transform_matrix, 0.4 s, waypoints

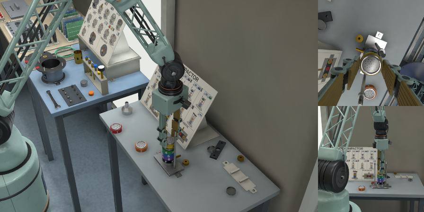R 625 -227 999, 0 0 -100, -97 -26 0, 54. Camera 6 -1200 2047, 40 68 -61, 86 -51 0
matrix: 0.261 -0.965 0.001 0.625 -0.965 -0.261 0.001 -0.227 -0.001 -0.001 -1.000 0.999; gripper: 0.054

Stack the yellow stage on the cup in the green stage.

matrix: 0.255 -0.967 0.001 0.625 -0.967 -0.255 -0.001 -0.226 0.001 0.000 -1.000 0.994; gripper: 0.050
